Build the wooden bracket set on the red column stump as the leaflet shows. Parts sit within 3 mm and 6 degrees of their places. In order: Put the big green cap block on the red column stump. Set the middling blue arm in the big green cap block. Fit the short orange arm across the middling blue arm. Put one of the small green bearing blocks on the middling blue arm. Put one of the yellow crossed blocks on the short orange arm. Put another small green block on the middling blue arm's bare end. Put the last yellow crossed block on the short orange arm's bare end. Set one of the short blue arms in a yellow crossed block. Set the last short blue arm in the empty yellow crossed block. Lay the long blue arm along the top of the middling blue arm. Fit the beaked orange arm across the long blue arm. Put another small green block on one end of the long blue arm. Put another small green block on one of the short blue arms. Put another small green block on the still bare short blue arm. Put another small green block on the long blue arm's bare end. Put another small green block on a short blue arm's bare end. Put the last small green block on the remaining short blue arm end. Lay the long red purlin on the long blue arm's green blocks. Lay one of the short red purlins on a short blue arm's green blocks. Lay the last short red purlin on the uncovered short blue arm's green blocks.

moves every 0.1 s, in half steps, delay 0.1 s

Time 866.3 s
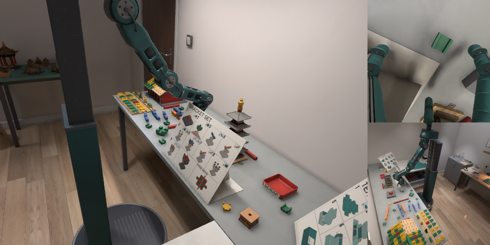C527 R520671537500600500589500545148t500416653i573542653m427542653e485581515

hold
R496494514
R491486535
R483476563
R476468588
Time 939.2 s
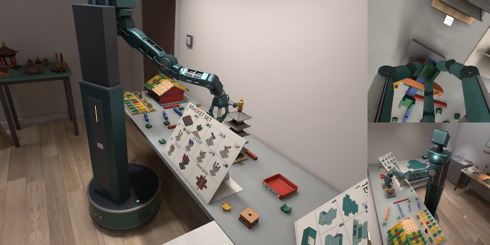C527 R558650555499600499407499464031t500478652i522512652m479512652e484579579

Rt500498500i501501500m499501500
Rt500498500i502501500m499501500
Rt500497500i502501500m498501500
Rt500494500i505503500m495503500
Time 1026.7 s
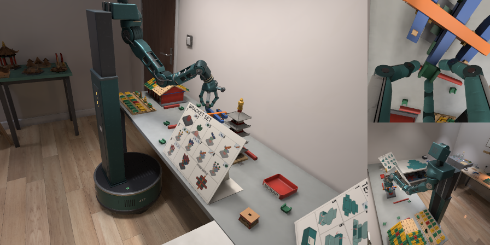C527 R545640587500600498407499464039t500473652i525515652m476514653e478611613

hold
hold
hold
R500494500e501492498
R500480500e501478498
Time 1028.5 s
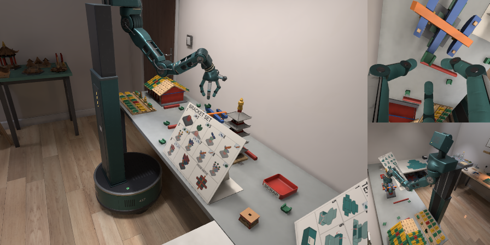C527 R546624587500600498407499464051t500467652i529517652m471517653e478594613

R449500563501496498500t500510497i487493495m513492495
R437500579501494498500t500502500i497498499m503498499
R431504594503492499500t500499501i502501501m497502501
R431508601504492500500
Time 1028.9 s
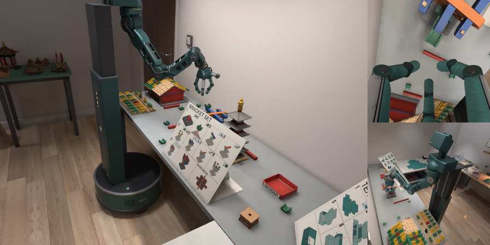C527 R535624600502600499408501461033t500473651i521512650m480512650e470603620

R438514605503494502500
R450522609502494501500
R467534612503492499500
R481542611503492499500
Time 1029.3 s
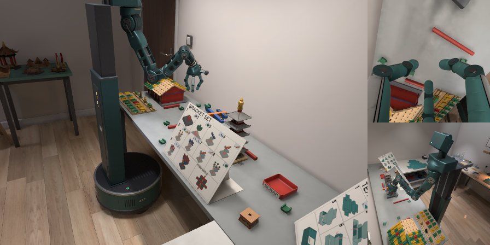C527 R523626620502600500410502457044t500470653i526515652m473515652e458613632

R501552608503494499500
R517560604503494499500
R533566597504494497500
R545568592504494497500
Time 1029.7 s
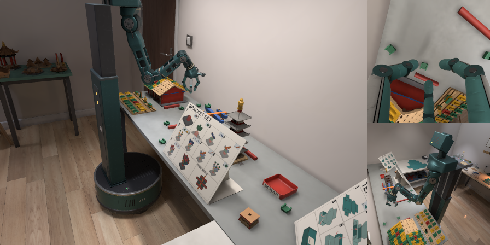C527 R521636644503600502412503453045t500470653i527515652m473515652e450617642

R552570587504494497500
R554570583504494497500
R549564576502496497500
R543556566502496497500
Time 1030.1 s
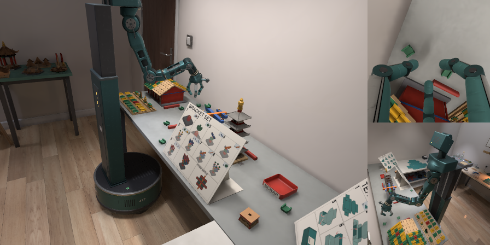C527 R532653666503600504415505448045t500470653i527515652m473516652e452616648

R533544548
R523532533502498497500
R514530517
R507528508
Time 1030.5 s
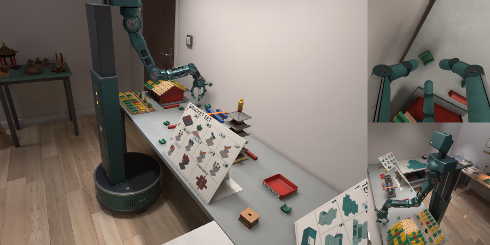C527 R538663677504600504416506446045t500470653i527515652m473516652e457614652

R503518504
R502506501
hold
hold
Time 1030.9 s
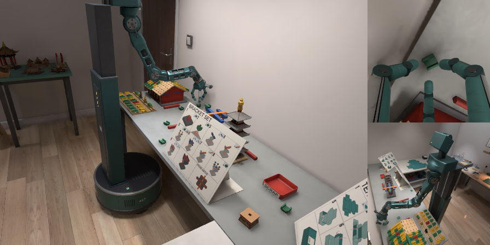C527 R540668679505600505416507446045t500470653i527515652m473516652e458614652

R501512498
R501526498500498500500
R500534500
R500536500
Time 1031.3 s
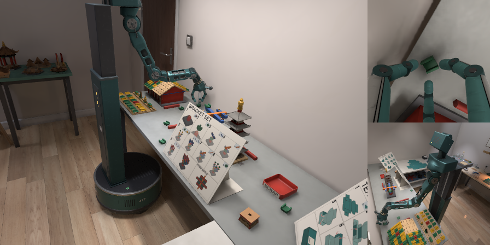C527 R540672679505600505417507445045t500470653i527515652m473516652e458614652

R499532502
R498526499
R498516499
hold
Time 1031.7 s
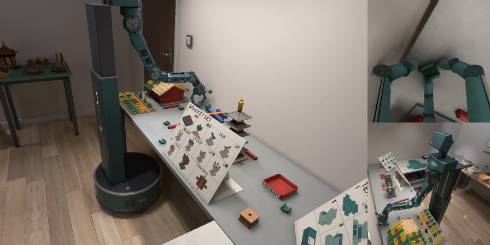C527 R540678679505600505417507445045t500470653i527515652m473516652e458614652

hold
Rt500503500i498499500m502499500
Rt500505500i493496500m507496500
Rt500505500i492495500m509495500
Rt500505500i496498500m504498500
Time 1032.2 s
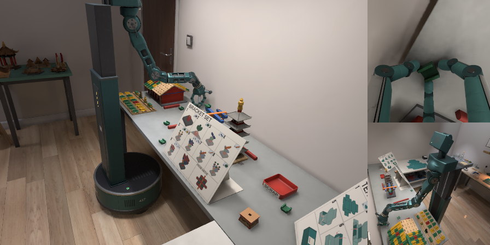C527 R540678679505600505417507445040t500472653i525514652m475514652e458614652

Rt500501500i496498500m499500500
Rt500504498i497498498m504498498
Rt500504498m506497497
Ri498499499m507496498
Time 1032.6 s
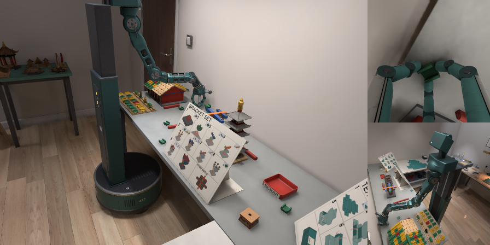C527 R540678679505600505417507445032t500475652i519511652m478513652e458614652

Rt500504499
hold
Rm505497498
R500496500
R501482498
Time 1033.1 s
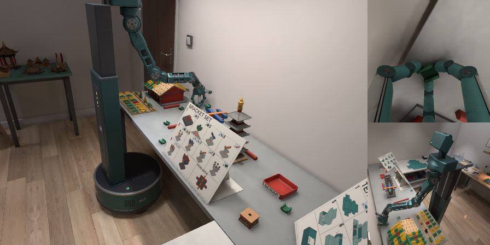C527 R540678679505600505417507445031t500475652i519511652m479512653e458614652

R499466497
R498460492
R495462484
R492464473501498503500
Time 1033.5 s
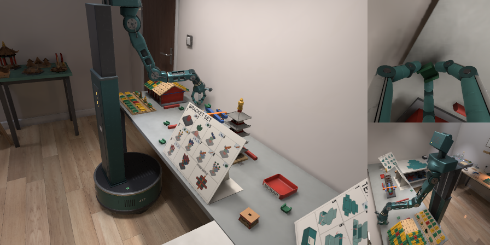C527 R540672678505600505417507445031t500475652i519511652m479512652e457614651

R488462461501496503500
R481452439500494500500
R475442422500494500500
R474434412499494502500m505496498
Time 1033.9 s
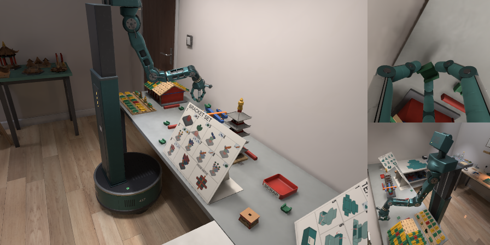C527 R537663669505600506418507443031t500475652i519511652m479512652e454615648

R473430405501492503500t500505498i498499499m506495497
R475430401501492503500m506495497
R478432400499492502500m506495497
R481438395499492502500m506495498
